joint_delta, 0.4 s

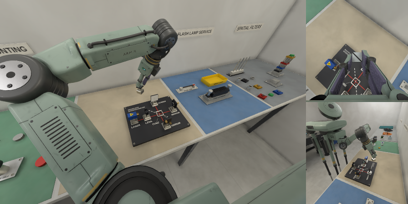R joints -35 119 72 110 -98 -108 64, 671 -125 194, 36 29 -88, 64 -77 1, 25. Torso joints 612. Base. Camera 232 -28 493, 67 -25 -70, -35 -94 0

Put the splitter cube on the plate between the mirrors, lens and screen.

R526496431609464522520475 B500500500
